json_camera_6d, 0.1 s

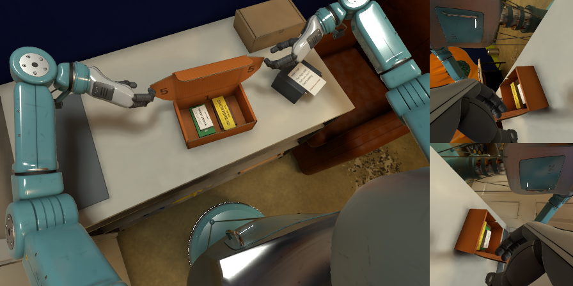R 168 -253 657, -72 -3 70, -35 88 -32, 32, tips 15 23 124, 21 70 126, 4 71 125. L -195 -139 587, 30 -35 89, -86 -50 9, 33, tips 15 -23 124, 21 -71 125, 4 -70 125. Base. Camera 1454, 8 -32 -95
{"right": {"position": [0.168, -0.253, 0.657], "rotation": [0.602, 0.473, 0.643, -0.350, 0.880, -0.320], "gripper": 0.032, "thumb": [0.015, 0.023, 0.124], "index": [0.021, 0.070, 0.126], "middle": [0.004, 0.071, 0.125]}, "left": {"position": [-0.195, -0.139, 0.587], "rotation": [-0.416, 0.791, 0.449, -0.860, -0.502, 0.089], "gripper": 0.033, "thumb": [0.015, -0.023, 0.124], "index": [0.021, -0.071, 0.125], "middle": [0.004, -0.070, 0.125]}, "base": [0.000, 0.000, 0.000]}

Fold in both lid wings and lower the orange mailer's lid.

{"right": {"position": [0.144, -0.245, 0.651], "rotation": [0.594, 0.473, 0.651, -0.351, 0.880, -0.320], "gripper": 0.024, "thumb": [0.015, 0.026, 0.124], "index": [0.021, 0.065, 0.126], "middle": [0.004, 0.066, 0.125]}, "left": {"position": [-0.169, -0.145, 0.591], "rotation": [-0.416, 0.785, 0.459, -0.860, -0.504, 0.083], "gripper": 0.024, "thumb": [0.015, -0.028, 0.124], "index": [0.021, -0.066, 0.125], "middle": [0.004, -0.065, 0.125]}, "base": [0.000, 0.000, 0.000]}
